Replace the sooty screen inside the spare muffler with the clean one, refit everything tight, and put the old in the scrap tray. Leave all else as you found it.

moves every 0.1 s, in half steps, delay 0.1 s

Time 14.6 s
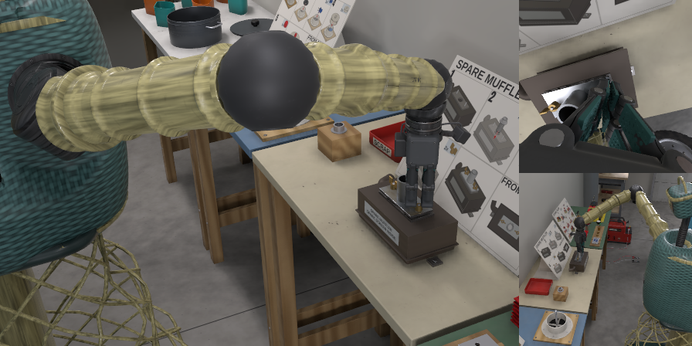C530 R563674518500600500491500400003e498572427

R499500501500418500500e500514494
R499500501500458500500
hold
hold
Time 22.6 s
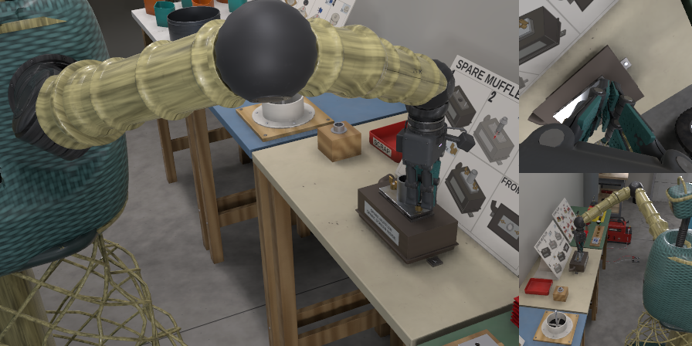C530 R564673517500600500453500412003e498565431

R497500505500392500500e502528485
R496500504500394500500
R496500504500416500511
R496500501500458500500
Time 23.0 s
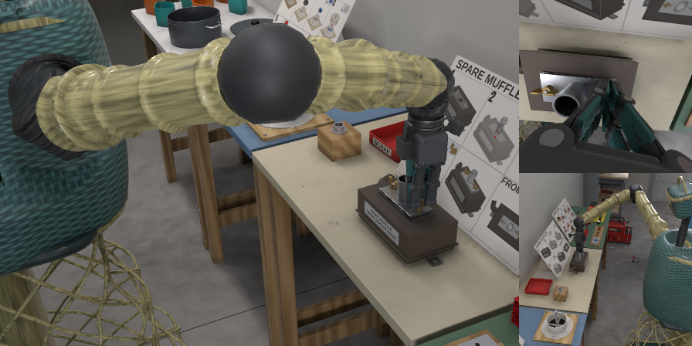C530 R565673518500600500527500404003e498570428

R496500501501488499500
hold
hold
hold
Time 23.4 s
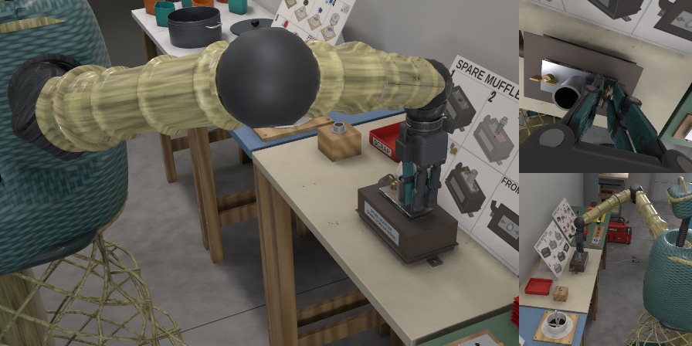C530 R564673518500600500537500407017e498571428

R501482499500544500500e496492501
R502466496500590500500e490480501
R500472494500606500500e491478502
R497490494500606500500e493478504
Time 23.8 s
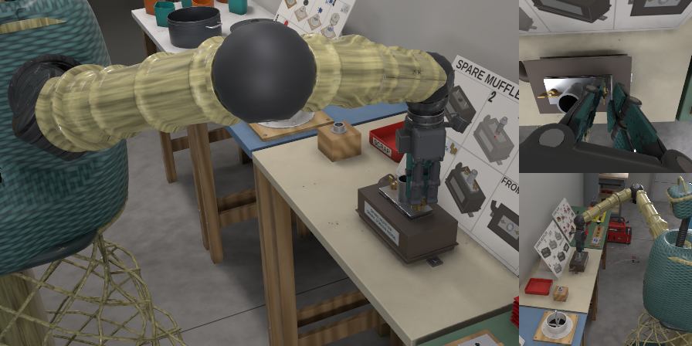C530 R564669517500600500496500400017e497569427

R497502494500606500500e495480507
R499502496500604500500
R499500499501604501500
R499498501500604500500e499472517
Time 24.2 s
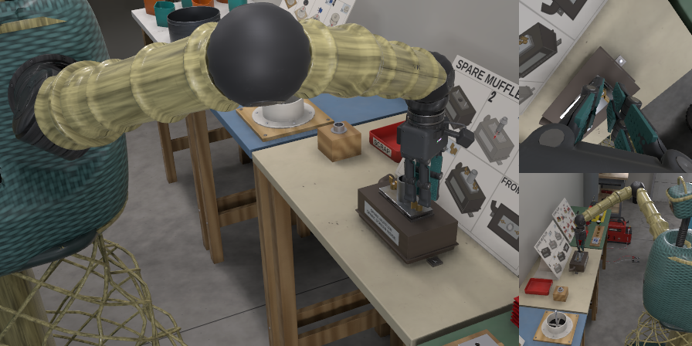C530 R564670516500600500427500432017e496565429

R500496503500606500500
R499500501500606500500e499472520
R499498501500604500500
R497498503500604500500e499468525
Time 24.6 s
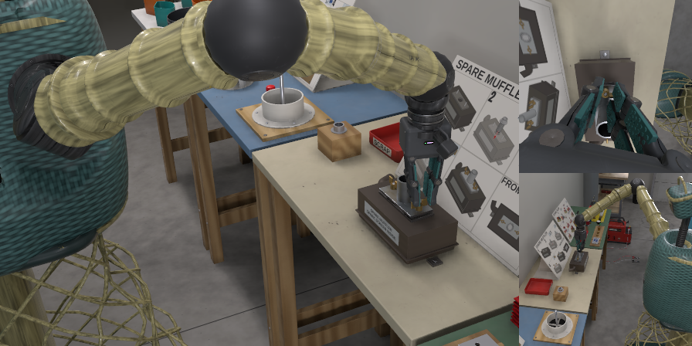C530 R564669516500600500400500504017e495558433

R495498507500604500500
R494500508500606500500e500460533
R493504507500608500500e501460537
R496510504500598500500e502464538
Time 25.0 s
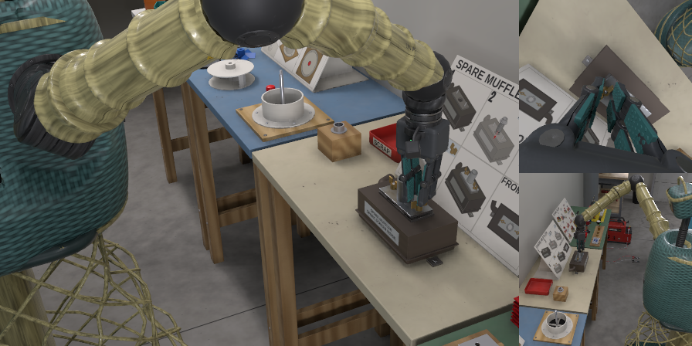C530 R563669517500600500432500573017e495550439

R497518503501560501500
R499520501500510500483
R500514500500452500500
R501504499500410500500e503540465
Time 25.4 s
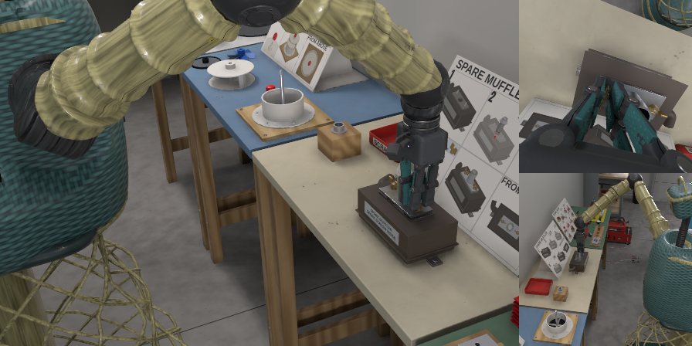C530 R563673518500600500456500590006e496546445

R501500499500392500500
R500500500500390500500e502544463
R501500501500390500500
R501500501500392500500e503540470
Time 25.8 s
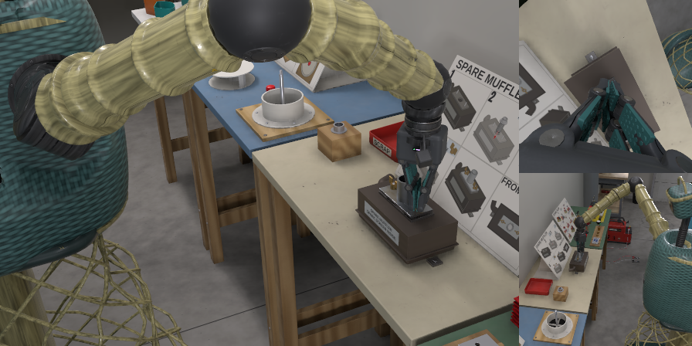C530 R563673517500600500406500534003e497554438

R500500503500394500500
R500500503500394500500e503534479
R500500503500392500500e503536479
R498500504500392500500e504546475
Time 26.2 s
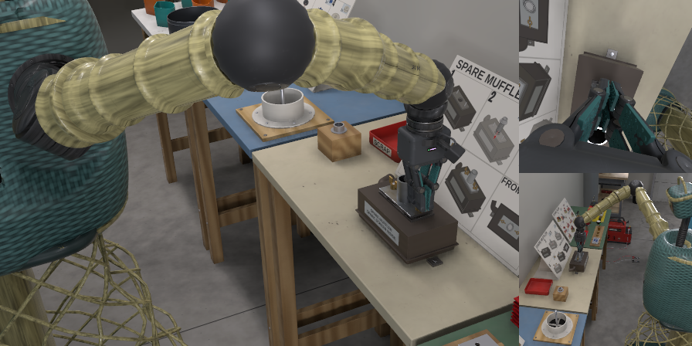C530 R564673517500600500409500458003e497562432

R498500504500394500500
R498500504500394500500e502530485
R498500504500394500500
R497500505500394500500e501522489
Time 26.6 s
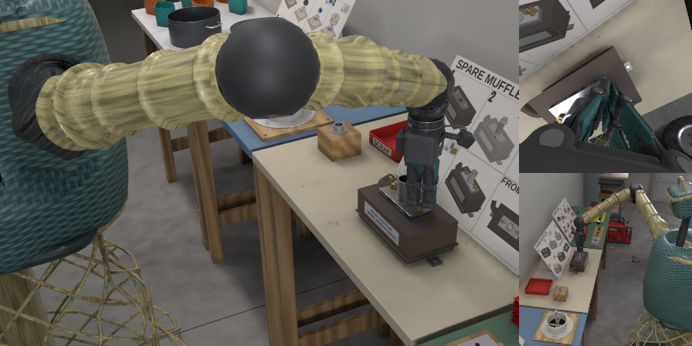C530 R564673518500600500466500406003e498569429

R496500504500394500500
R496500504500406500511
R496500501500446500500
R496500501500482500500
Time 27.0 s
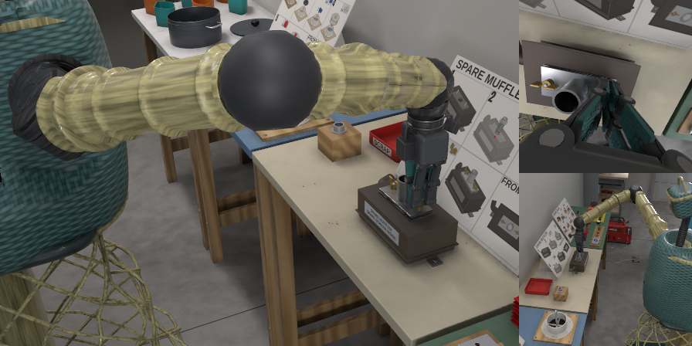C530 R564673518500600500534500406009e498572427

R499500501
hold
hold
hold
R500482497500546500500e493496495
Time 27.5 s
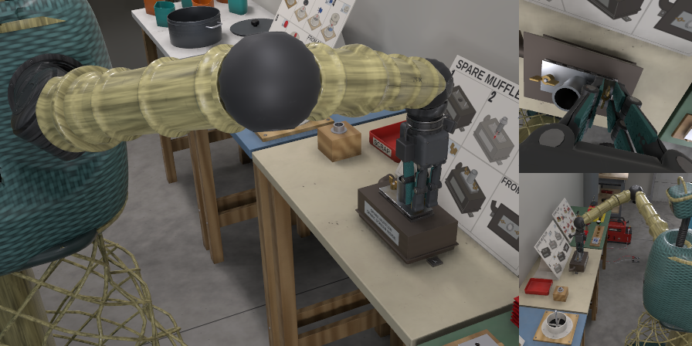C530 R564673518500600500537500407017e498572427

R502466496500590500500e489484497
R500472494500606500500e490478501
R497490494500606500500e493482501
R497502494500604500500e494468511
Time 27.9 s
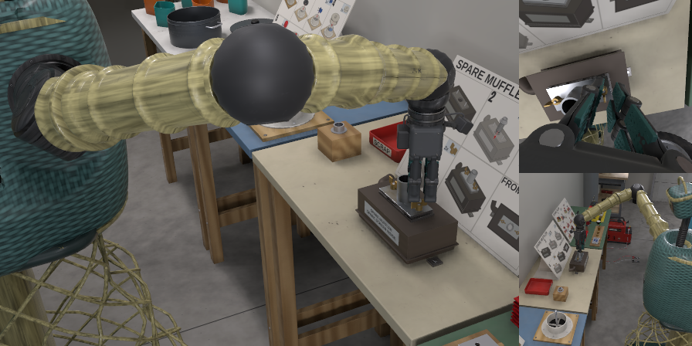C530 R564669517500600500476500403017e497570427

R497502497500604500500e496446528
R499498501500604500500
R500496503500606500500
R500498500500606500500e499466523
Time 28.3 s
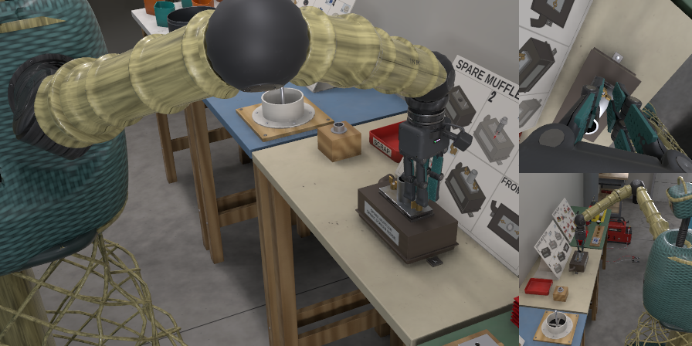C530 R564669516500600500415500448017e496561431

R500498500500606500500
R499500501500608500500e498464528
R497498505500610500500
R493498507500610500500e498458537
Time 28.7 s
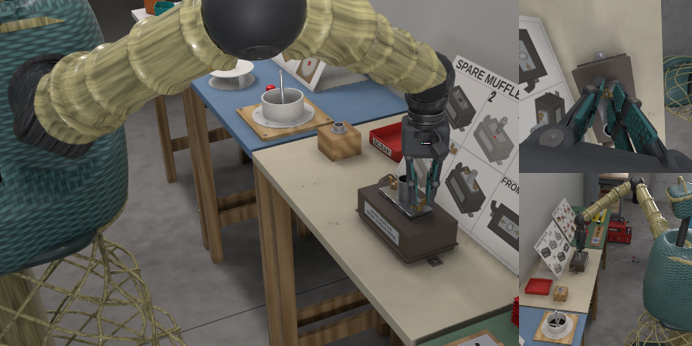C530 R564669516500600500403500525017e495553436

R493500507500608500500e499458541
R494506505500608500500e499456547
R497512505500592500500e503464546
R497518503500552500500e507484529
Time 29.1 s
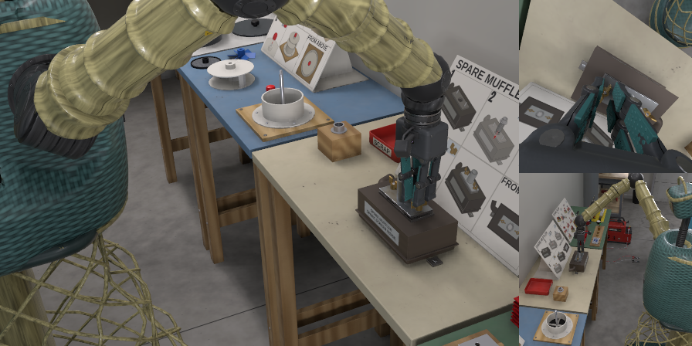C530 R563670517500600500450500587017e495544445

R500518500500500500483
R500512497500442500500
R500504497500404500500e504546456
R500500500500392500500
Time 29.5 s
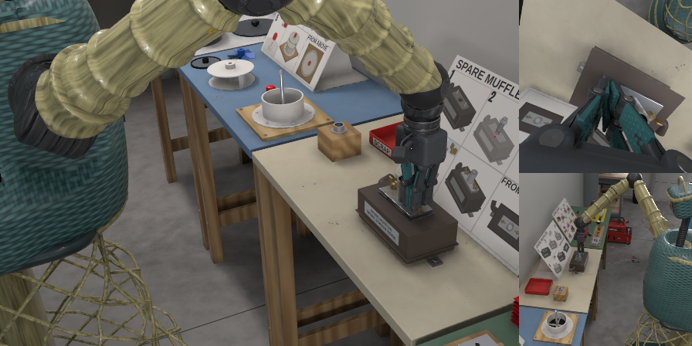C530 R563673517500600500438500579003e496544447

R500500500500390500500e504548456
R501500501500390500500
R501500501500392500500e503542468
R500500503500394500500e503540473
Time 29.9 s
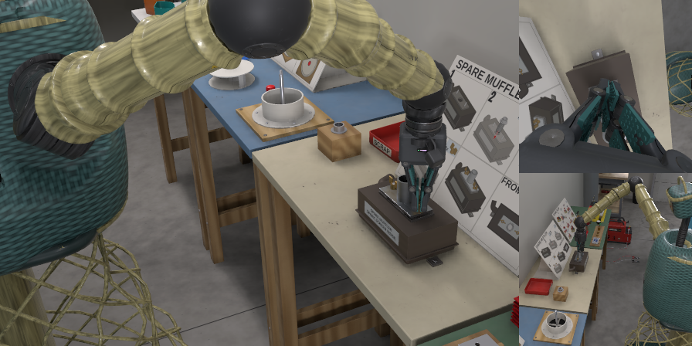C530 R563673517500600500401500510003e497553438

R500500503500394500500e503538476
R500500503500394500500
R498500504499394499500e504530483
R498500504499394499500e504540478
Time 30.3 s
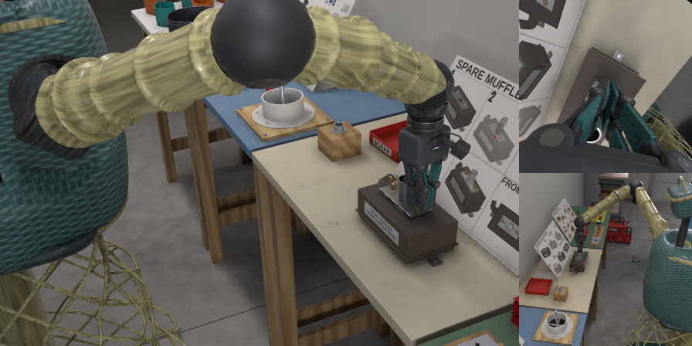C530 R564673517500600500422500437003e497561433

R498500504499394499500e504544478
R498500504500396500500
R497500505500396500500e502524487
R496500504500394500500
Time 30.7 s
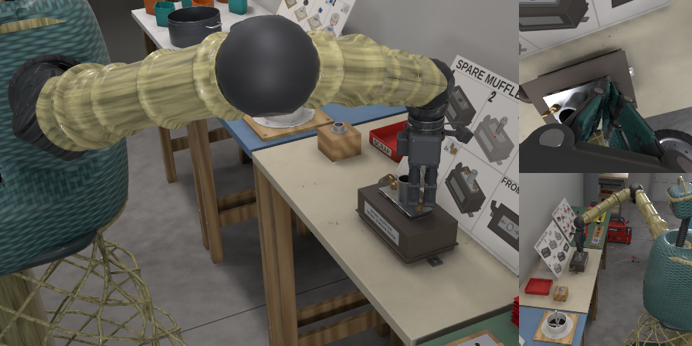C530 R564673518500600500488500401003e498568429

R496500504500414500511
R497500503500454500500
hold
hold
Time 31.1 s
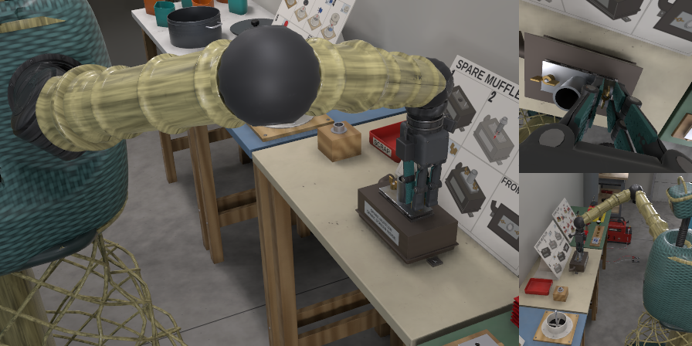C530 R564673518500600500537500407017e498571428

hold
hold
R499482499500546500500e493494495
R500466497500590500500e489482497
R499472493500606500500e489478499
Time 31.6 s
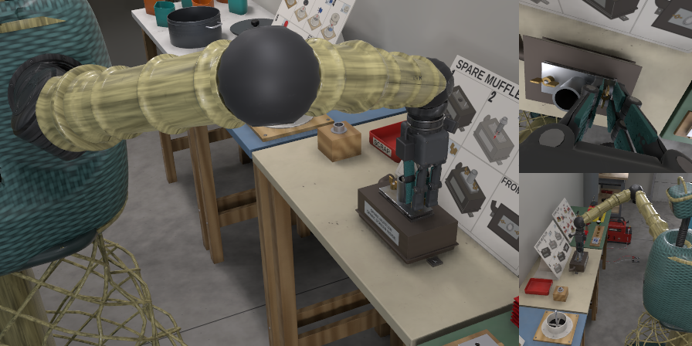C530 R564672518500600500525500403017e498571428

R498490491500606500500e490480501
R497502494500606500500e495480507
R499500499500604500500
R499500501500604500500e498472515
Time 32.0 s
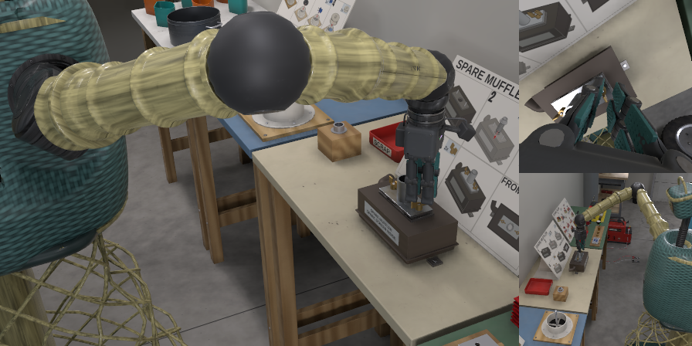C530 R564669516500600500449500414017e496566428

R499498501500604500500e499476517
R499498501500604500500
R500498500500606500500e499470520
R500498503500606500500
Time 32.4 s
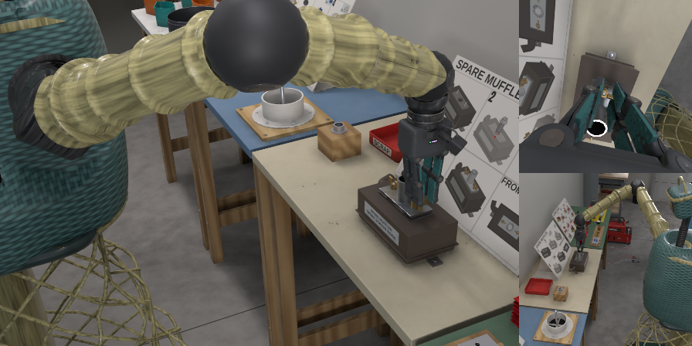C530 R564669516500600500403500474017e495560431

R497498503500604500500e500468524
R494498505500604500500
R494500505500606500500e500462533
R495504507500608500500e499460538
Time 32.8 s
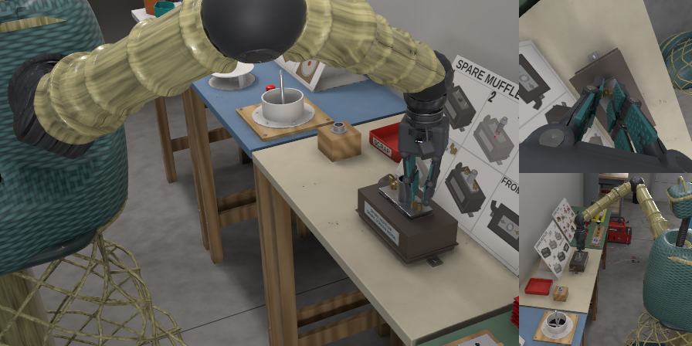C530 R564669517500600500413500550017e495553437

R495510507500598500500e502464538
R496518504500560500500e506482527
R499520501500510500483e508504509
R500514497500452500500e507526483
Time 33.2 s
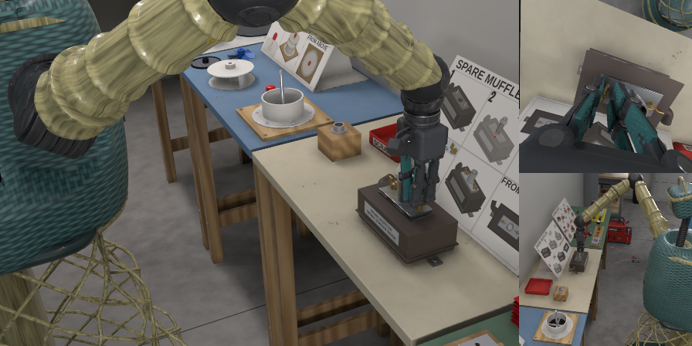C530 R563671518500600500462500592017e496546444

R501504499500410500500e503538465
R500500500500394500500
R500500500500390500500e503544465
R500500500500390500500
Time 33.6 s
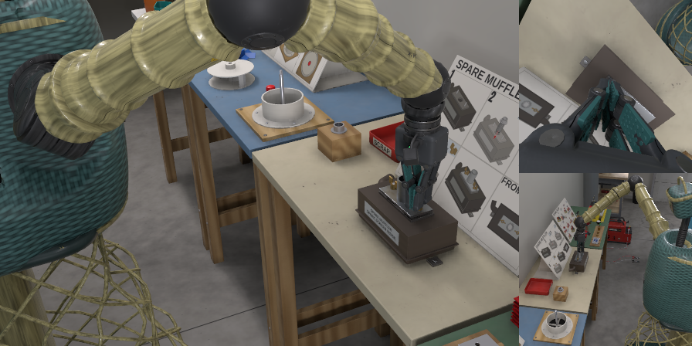C530 R563673517500600500420500561003e497552439

R500500500500392500500e503540473
R501500501499392501500
R500500503499394501500e504534480
R500500503500394500500
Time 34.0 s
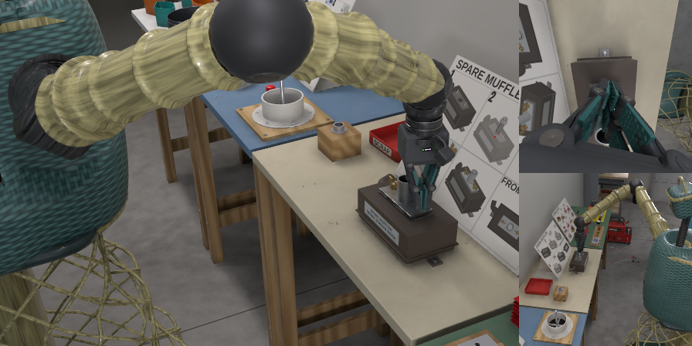C530 R564673517500600500401500485003e497560433

R500500503500394500500e503544476
R500500503500394500500
R498500504500394500500e502530485
R498500504500394500500
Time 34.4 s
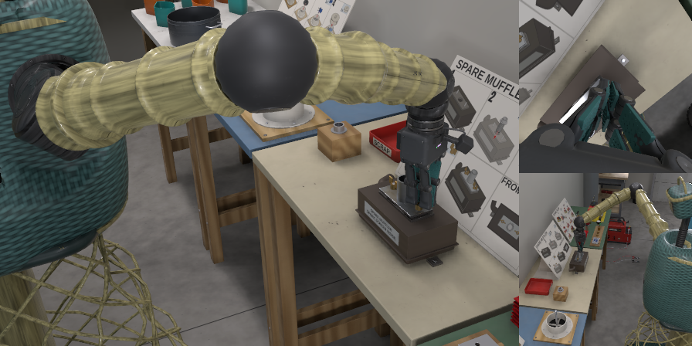C530 R564673517500600500440500420003e498568429

R498500504500396500500e502526487
R497500503500396500500
R497500503500408500511
R497502503500446500500
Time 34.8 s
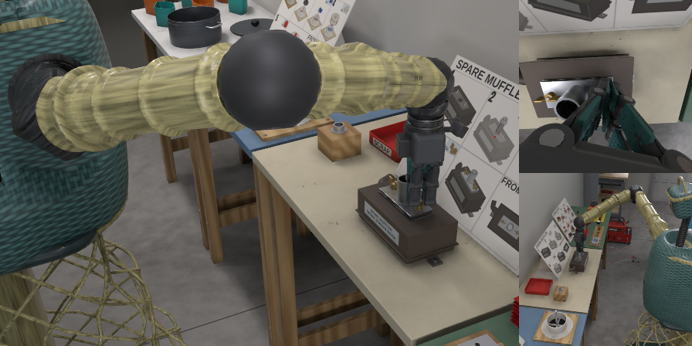C530 R564673518500600500514500401003e498572427

hold
hold
hold
hold
R499482499500546500500
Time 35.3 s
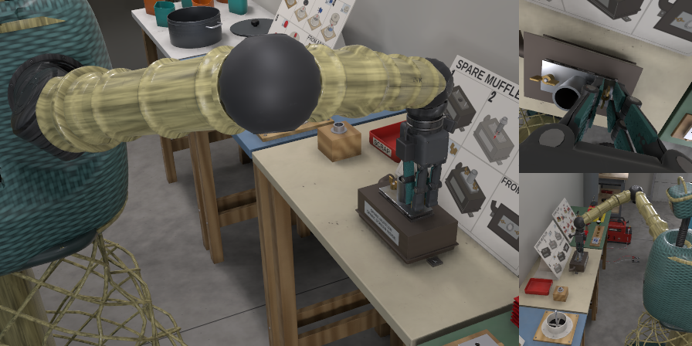C530 R564673518500600500537500407017e498573427

R502466496500590500500e488482495
R500470494501606499500e488484495
R496490493500606500500e492484500
R497500494500606500500
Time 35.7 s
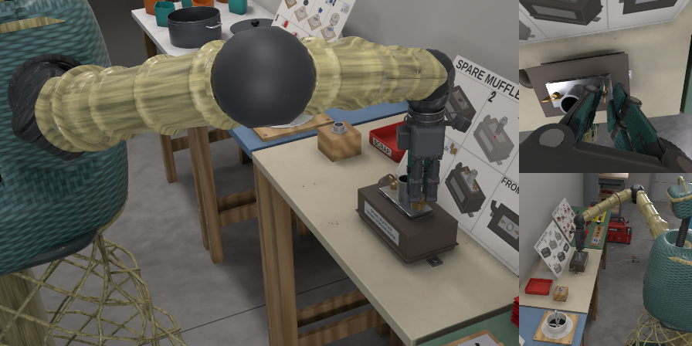C530 R564669517500600500486500401017e497570426

R499502499500604500500e496448528
R500498500500604500500
R499496501500604500500
R499498501500606500500e500466524
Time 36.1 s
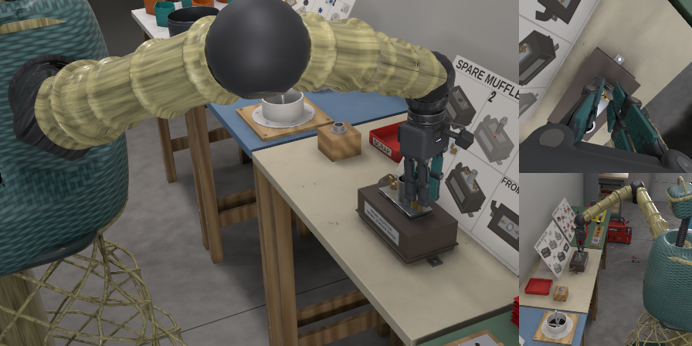C530 R564669516500600500420500440017e495561431

R500500500500606500500
R500500500500608500500e498464528
R497498505500608500500
R494496508500606500500e499458535
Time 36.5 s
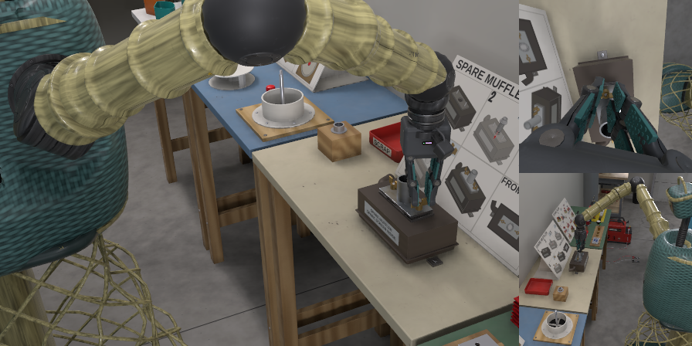C530 R564669516500600500401500515017e495554436

R493500507500606500500e499458538
R494506505501608501500e499458544
R496510504500594500500e502462544
R497516503500554500500
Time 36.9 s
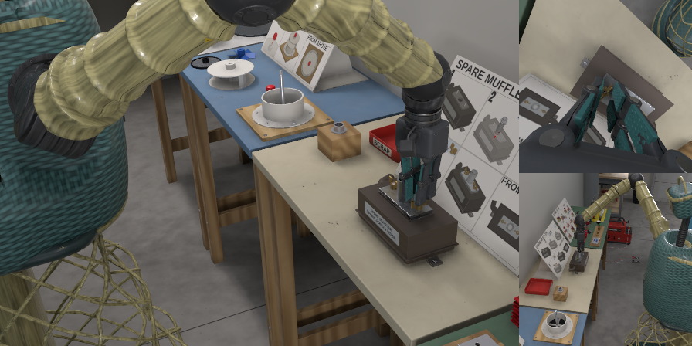C530 R563670517500600500442500581017e495544445

R499520501500504500483
R501514499500448500500
R503504497500408500500e504542459
R500500500500392500500
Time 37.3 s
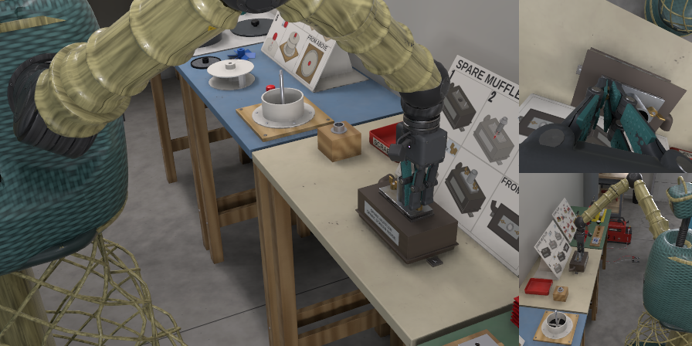C530 R563673517500600500448500585003e496544447

R500500500500390500500e502550458
R501500501500392500500
R501500501500392500500e503544468
R500500503500392500500
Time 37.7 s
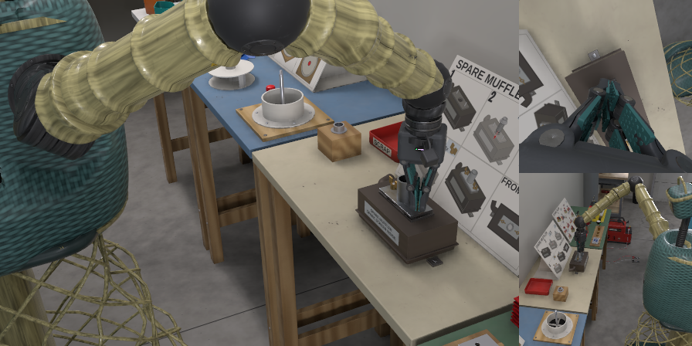C530 R563673517500600500403500522003e497554438

R500500503500394500500e503536476
R500500503500394500500
R498500504500394500500e504532480
R498500504500394500500e504542478
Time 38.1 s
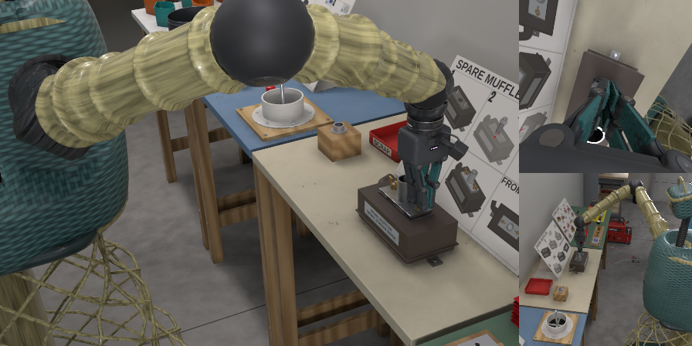C530 R564673517500600500415500447003e497561433

R498500504500394500500e504544478
R497500505500394500500
R497500505500394500500e502524487
R496500504500394500500
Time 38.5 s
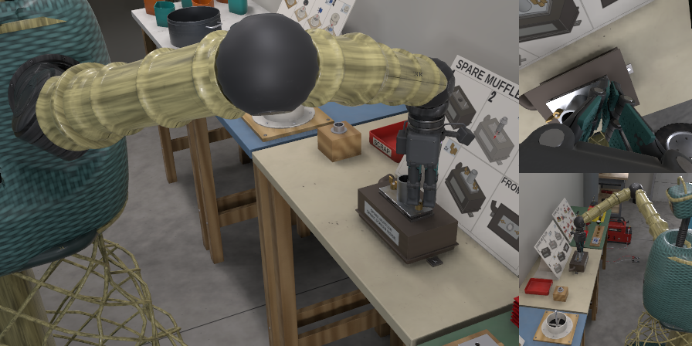C530 R565673518500600500477500403003e498568429

R496500504500410500511
R496500501500450500500
hold
hold
